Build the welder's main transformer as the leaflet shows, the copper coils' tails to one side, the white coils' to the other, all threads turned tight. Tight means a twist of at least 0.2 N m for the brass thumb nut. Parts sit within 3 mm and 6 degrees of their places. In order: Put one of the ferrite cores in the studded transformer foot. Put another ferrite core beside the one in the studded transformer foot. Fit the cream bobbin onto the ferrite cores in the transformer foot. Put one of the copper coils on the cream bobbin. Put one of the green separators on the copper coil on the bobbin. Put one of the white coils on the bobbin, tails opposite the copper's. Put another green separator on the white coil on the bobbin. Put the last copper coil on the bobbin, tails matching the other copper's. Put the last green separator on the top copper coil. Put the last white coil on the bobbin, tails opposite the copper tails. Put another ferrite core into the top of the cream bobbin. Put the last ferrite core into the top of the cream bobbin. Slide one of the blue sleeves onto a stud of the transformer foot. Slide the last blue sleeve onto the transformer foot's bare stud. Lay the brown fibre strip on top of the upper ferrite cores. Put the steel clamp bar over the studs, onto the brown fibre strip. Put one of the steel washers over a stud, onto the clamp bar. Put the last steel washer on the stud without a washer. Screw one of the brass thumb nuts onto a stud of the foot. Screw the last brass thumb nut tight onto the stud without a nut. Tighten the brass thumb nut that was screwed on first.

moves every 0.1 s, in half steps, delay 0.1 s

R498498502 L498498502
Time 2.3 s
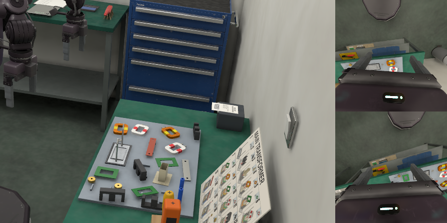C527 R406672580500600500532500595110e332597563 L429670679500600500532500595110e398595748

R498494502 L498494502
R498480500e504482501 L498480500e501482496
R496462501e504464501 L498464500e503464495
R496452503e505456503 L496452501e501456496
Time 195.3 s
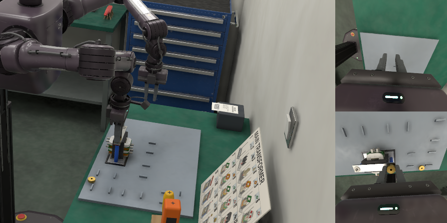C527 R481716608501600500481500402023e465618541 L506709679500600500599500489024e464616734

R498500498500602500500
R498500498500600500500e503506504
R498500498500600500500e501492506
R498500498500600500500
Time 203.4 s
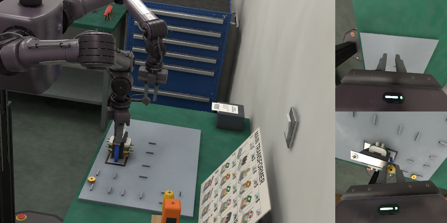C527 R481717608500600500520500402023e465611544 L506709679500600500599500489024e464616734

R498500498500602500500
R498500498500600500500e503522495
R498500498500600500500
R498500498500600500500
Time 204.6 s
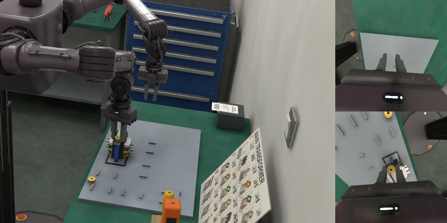C527 R481717608500600500415500553023e465619541 L506709679500600500599500489024e464616734

R498500498500590500500
R498500498500574500500
R498500498500550500500
R498500498500522500500
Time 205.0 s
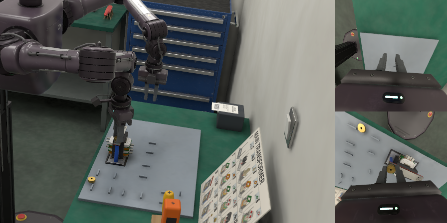C527 R481717608500600500463500593023e465620541 L506709679500600500599500489024e464616734

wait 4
R498500498500500500510
R498500498500500500509
hold
hold
hold
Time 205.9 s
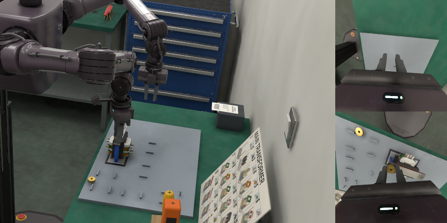C527 R481717608500600500468500595023e465621541 L506709679500600500599500489024e464616734

hold
R498498498500486500500
R498498498500462500500e501488506
R498498500500436500500
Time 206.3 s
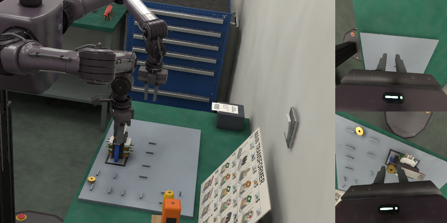C527 R481717607500600499464500593032e466620541 L506709679500600500599500489024e464616734

R498498498500414500500
R498500498500404500500e499480508
R498500498500400500500
R498498498502400500500e497478510
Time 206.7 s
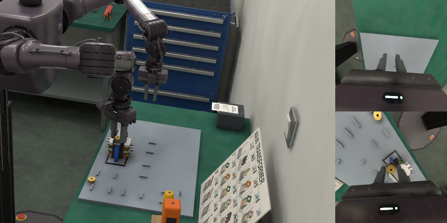C527 R481717607500600499417500556032e465616543 L506709679500600500599500489024e464616734

R498498498502400500500
R498498498500400500500
R498498498500400500500e498476516
R498500498500398500500
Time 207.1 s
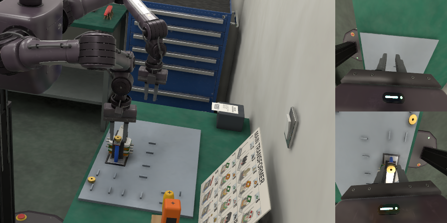C527 R481717608500600500402500482032e465612545 L506709679500600500599500489024e464616734

R498500498500398498500
R498498498500400500500e496474515
R498498498500400500500
R498498498502400500500
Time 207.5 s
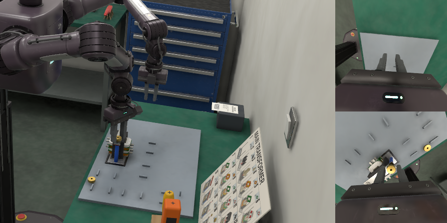C527 R481717607500600500442500418032e464606548 L506709679500600500599500489024e464616734

R498498498502400500500e492474517
R498500498500400500500
R498500498500400500500
R498498498500400500500
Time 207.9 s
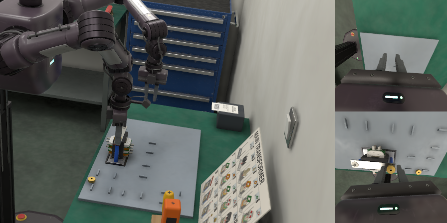C527 R481717607500600500516500401032e463600552 L506709679500600500599500489024e464616734

R498498498500400500500e501498504
R498498498500400500500
R498500498502400500500e500500500
R498500498502398500500e500502500
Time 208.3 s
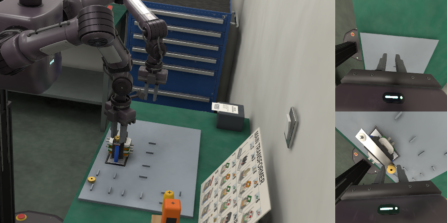C527 R481717608500600500580500440032e462597554 L506709679500600500599500489024e464616734

R498498498500400500500e504506497
R498498498500400500500
R498500498500400500500e502506500
R498500498500400500500
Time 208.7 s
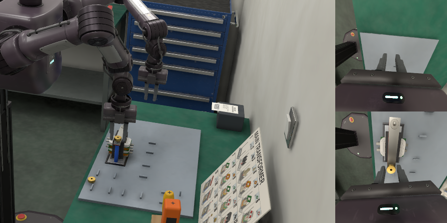C527 R481717607500600500597500523032e462598554 L506709679500600500599500489024e464616734

R498498498500400500500e502502500
R498498498500408500500
R498500498500424500500
R498498498500450500500
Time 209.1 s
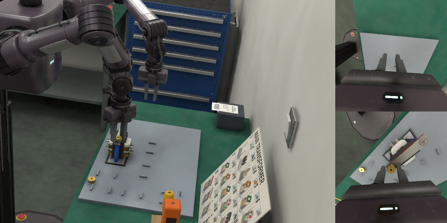C527 R481717607500600500563501577032e462597554 L506709679500600500599500489024e464616734

R498498498500478500500
hold
hold
hold
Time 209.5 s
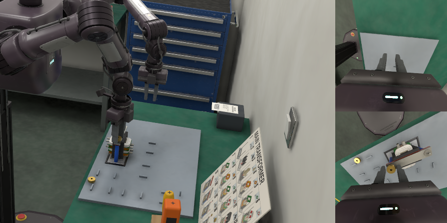C527 R481717607500600500544501590032e461595556 L506709679500600500599500489024e464616734

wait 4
R497500496502500500468
hold
R496498499500500500500
hold
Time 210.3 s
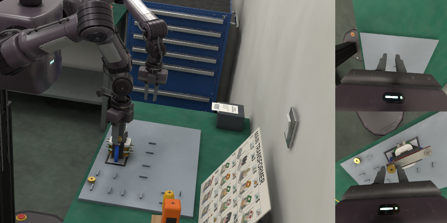C527 R481717607500600501544500590025e461596555 L506709679500600500599500489024e464616734

hold
hold
R496498499500514500500
R496498499500538500500
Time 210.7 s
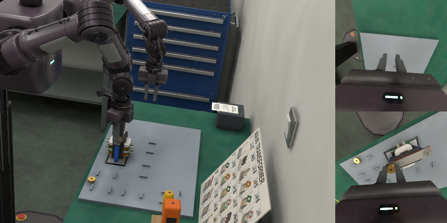C527 R481717607500600500545500589023e461596555 L506709679500600500599500489024e464616734

R496498499500564500500
R496498499500586500500
R496498499500598500500
R496498499500602500500
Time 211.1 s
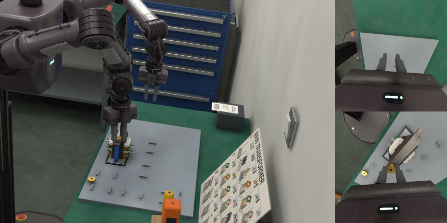C527 R481717607500600500584500554023e462599552 L506709679500600500599500489024e464616734

R498498498500602500500
R498498498500602500500
R498498498500602500500
R498498498500602500500e504524487
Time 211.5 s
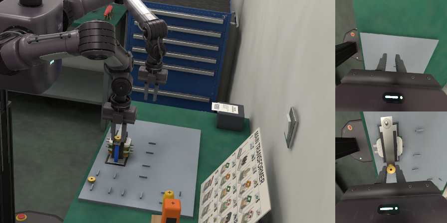C527 R481717607500600500598500479023e464605548 L506709679500600500599500489024e464616734

R498498498500602500500
R498498498500600500500
R498498498500600500500
R498498498500600500500e503518492
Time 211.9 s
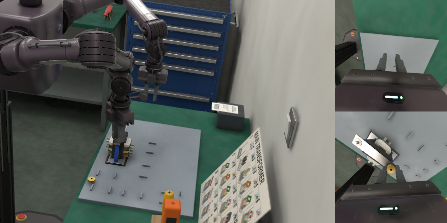C527 R481717607500600500555500417023e465611545 L506709679500600500599500489024e464616734

R498498498500602500500
R500498498500602500500
R500498498500600500500
R499498496500600500500e501518494
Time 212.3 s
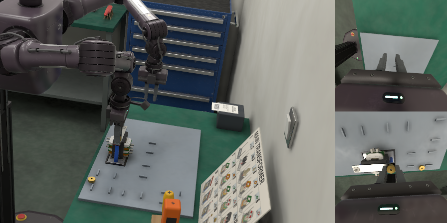C527 R481717608500600500471500404023e465617542 L506709679500600500599500489024e464616734

R497498496500600500500
R497498496500600500500e500500500
R497498496500600500500e501494504
R497498496500602500500
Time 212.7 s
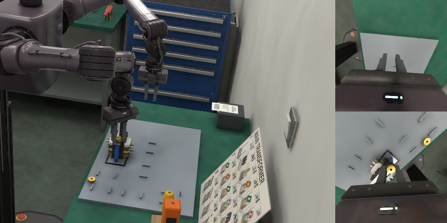C527 R481717608500600500418500443023e465619541 L506709679500600500599500489024e464616734

R497498496500602500500e501498504
R497498496500600500500
R497498496500600500500e502508500
R497498496500600500500e501492506
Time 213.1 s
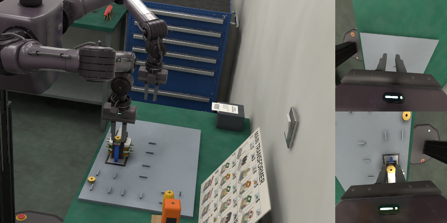C527 R481717608500600500401500517023e465619541 L506709679500600500599500489024e464616734

R497498496500600500500
R497498496500600500500e500508498
R497498496500592500500
R495498497500574500500
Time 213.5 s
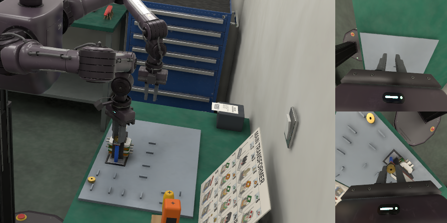C527 R481717608500600500447500585023e465621541 L506709679500600500599500489024e464616734

R495498497500550500500e501496504
R495498497500522500500
L496498499
hold
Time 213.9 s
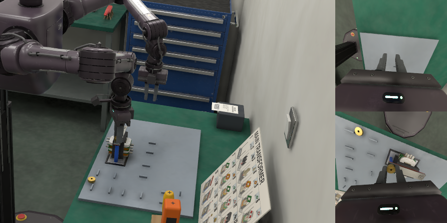C527 R481717608500600500468500595023e465620541 L506709679500600500599500489024e464616734

hold
R495498497500500500510
R495498497500500500509
hold
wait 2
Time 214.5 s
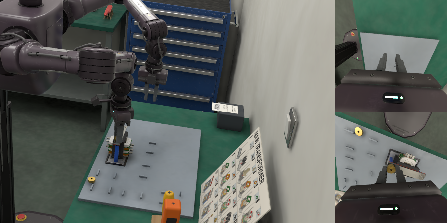C527 R481717608500600500469500595024e465620541 L506709679500600500599500489024e464616734

hold
R498500500500484500500
R498500500500460500500
R498498498500436500500
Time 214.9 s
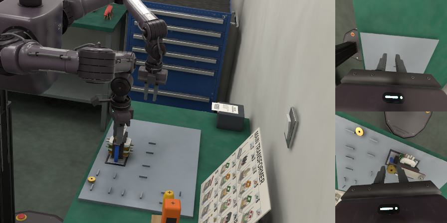C527 R481717607500600500464500593032e465620541 L506709678500600500599500489024e464616734

R498498498500414500500
R498500498500402500500e500476512
R498500498500400500500
R498498500500400500500
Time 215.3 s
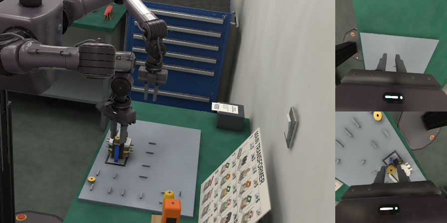C527 R481717607500600500412500547032e465615543 L506709679500600500599500489024e464616734

R498498500500400500500e500478512
R497498496500400500500
R498498498500400500500
R498500498500400500500e498476512
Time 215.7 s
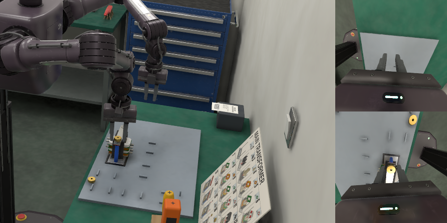C527 R481717607500600499404500472032e465610545 L506709679500600500599500489024e464616734

R498500498502400500500
R498498500502400500500
R498498498500398500500e496474517
R498498498500400498500
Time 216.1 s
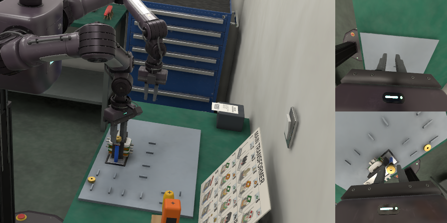C527 R481717607500600500442500418032e464607547 L506709679500600500599500489024e464616734

R498498498500400500500
R498498498500400500500e495476519
R498498498502400500500
R498500498502400500500
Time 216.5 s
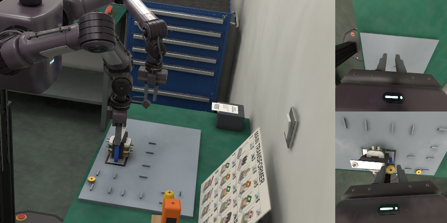C527 R481717607500600500516500401032e463600552 L506709679500600500599500489024e464616734

R498500498500398500500e499496506
R498498498500400500500
R498498498500400500500e502502500
R498498498500400500500
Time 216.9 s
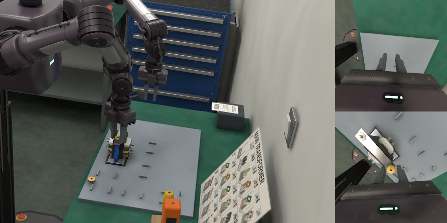C527 R481717607500600500580500441032e462598554 L506709679500600500599500489024e464616734

R498500498500400500500e504508497
R498500498500398500500
R498500498502400500500e502504498
R498498498502400500500
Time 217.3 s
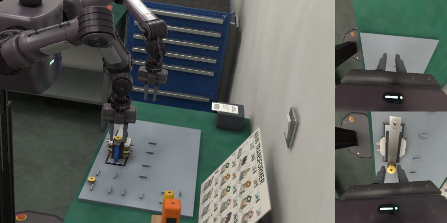C527 R481717607499600500599501514032e462598554 L506709679500600500599500489024e464616734

R498498498500400500500e502502502
R498498498500408500500e502506500
R498500498500426500500
R498498498500450500500
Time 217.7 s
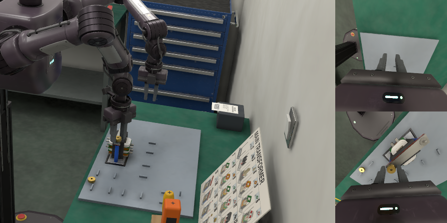C527 R481717607499600500563500577032e462598554 L506709679500600500599500489024e464616734

R498498500500478500500
hold
hold
hold
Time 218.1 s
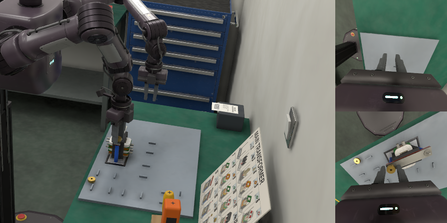C527 R481717607499600500544500590032e462597555 L506709679500600500599500489024e464616734

R497498496500500500468
hold
hold
hold
hold
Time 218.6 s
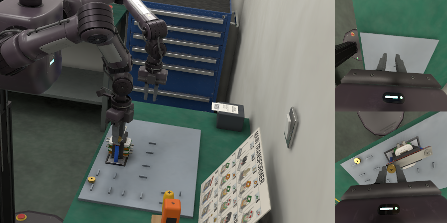C527 R481717607499600500544500590024e462596555 L506709679500600500599500489024e464616734

hold
R495500497500514500500
R496500499500538500500
R498500498500564500500
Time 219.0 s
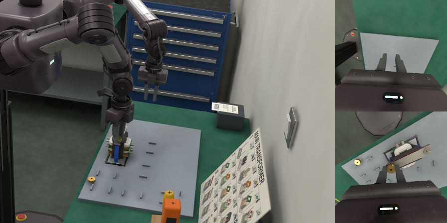C527 R481717607499600500552500586023e462597554 L506709679500600500599500489024e464616734

R498500498500586500500
R498500498500598500500
R498500498500600500500
R498500498500600500500e506524487
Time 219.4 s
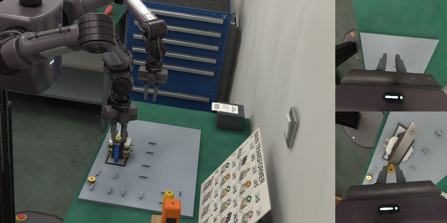C527 R481717607500600500596500526023e463603549 L506709679500600500599500489024e464616734

R498500498500600500500
R498500498500600500500
R498500498500600500500
R498500498500602500500
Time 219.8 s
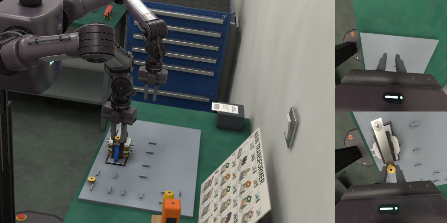C527 R481717607500600501592500461023e464607547 L506709679500600500599500489024e464616734

R498500498500602500500e505524491
R498500498500600500500
R498500498500600500500
R497500496500600500500e503522493
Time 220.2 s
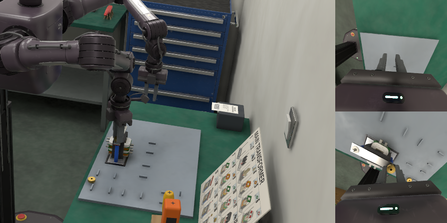C527 R481717607500600500538500407023e465613544 L506709679500600500599500489024e464616734

R497500496500600500500
R497500496500602500500
R497500496500602500500
R497500496500600500500e502514498
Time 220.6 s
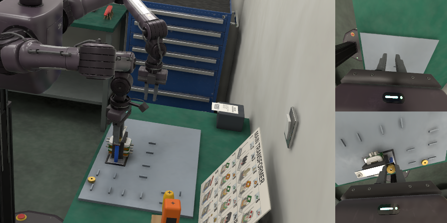C527 R481717607501600500462500407023e465618542 L506709679500600500599500489024e464616734

R497500496500600500500e501494506
R497500496500600500500
R497500496500600500500e502510500
R497500496500602500500e501492506
